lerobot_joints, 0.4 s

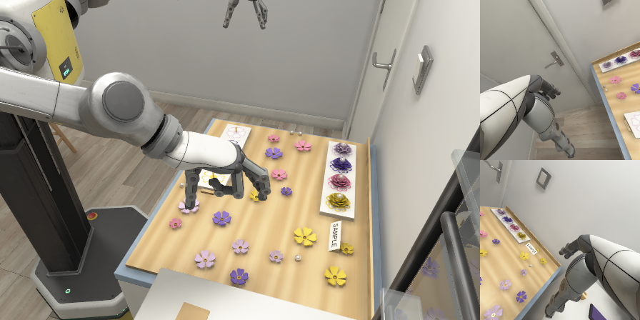R joints 21 121 -41 123 70 -21 51, 539 -548 291, 15 0 -99, 99 -2 15, 104, tips 9 -10 133, 26 112 135, 7 113 135, -11 43 71. L joints 74 62 -53 122 63 -90 73, 642 189 336, 0 0 -100, -100 0 0, 104, tips 9 10 133, 25 -112 135, 6 -113 135, -11 -113 131. Torso joints 740. Base. Camera 524 -952 702, 8 77 -64, 100 -9 1
{"right_j1.pos": 21.4, "right_j2.pos": 121.3, "right_j3.pos": -41.1, "right_j4.pos": 122.7, "right_j5.pos": 69.6, "right_j6.pos": -20.7, "right_j7.pos": 50.8, "right_grip.pos": 100, "right_thumb_x.pos": 8.7, "right_thumb_y.pos": -10.1, "right_thumb_z.pos": 133.0, "right_index_x.pos": 25.8, "right_index_y.pos": 112.2, "right_index_z.pos": 134.9, "right_middle_x.pos": 6.5, "right_middle_y.pos": 112.7, "right_middle_z.pos": 135.3, "right_ring_x.pos": -10.5, "right_ring_y.pos": 43.5, "right_ring_z.pos": 71.3, "left_j1.pos": 74.1, "left_j2.pos": 62.1, "left_j3.pos": -53.3, "left_j4.pos": 122.4, "left_j5.pos": 62.6, "left_j6.pos": -90.4, "left_j7.pos": 72.8, "left_grip.pos": 100, "left_thumb_x.pos": 8.8, "left_thumb_y.pos": 9.9, "left_thumb_z.pos": 133.1, "left_index_x.pos": 24.9, "left_index_y.pos": -112.5, "left_index_z.pos": 134.8, "left_middle_x.pos": 6.5, "left_middle_y.pos": -112.5, "left_middle_z.pos": 135.3, "left_ring_x.pos": -11.4, "left_ring_y.pos": -113.3, "left_ring_z.pos": 131.3, "t1.pos": 739.6, "forward.pos": 0.0, "left.pos": 0.0, "turn_left.pos": 0.0}

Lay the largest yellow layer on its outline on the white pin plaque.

{"right_j1.pos": 34.2, "right_j2.pos": 100.2, "right_j3.pos": -47.4, "right_j4.pos": 107.1, "right_j5.pos": 74.9, "right_j6.pos": -30.6, "right_j7.pos": 31.3, "right_grip.pos": 100, "right_thumb_x.pos": 8.8, "right_thumb_y.pos": -9.9, "right_thumb_z.pos": 133.1, "right_index_x.pos": 25.9, "right_index_y.pos": 112.2, "right_index_z.pos": 134.9, "right_middle_x.pos": 6.5, "right_middle_y.pos": 112.7, "right_middle_z.pos": 135.4, "right_ring_x.pos": -10.5, "right_ring_y.pos": 43.5, "right_ring_z.pos": 71.2, "left_j1.pos": 74.1, "left_j2.pos": 62.1, "left_j3.pos": -53.3, "left_j4.pos": 122.4, "left_j5.pos": 62.6, "left_j6.pos": -90.4, "left_j7.pos": 72.7, "left_grip.pos": 100, "left_thumb_x.pos": 8.8, "left_thumb_y.pos": 9.9, "left_thumb_z.pos": 133.1, "left_index_x.pos": 24.9, "left_index_y.pos": -112.5, "left_index_z.pos": 134.8, "left_middle_x.pos": 6.5, "left_middle_y.pos": -112.5, "left_middle_z.pos": 135.3, "left_ring_x.pos": -11.4, "left_ring_y.pos": -113.3, "left_ring_z.pos": 131.3, "t1.pos": 739.2, "forward.pos": 0.0, "left.pos": 0.1, "turn_left.pos": 0.0}
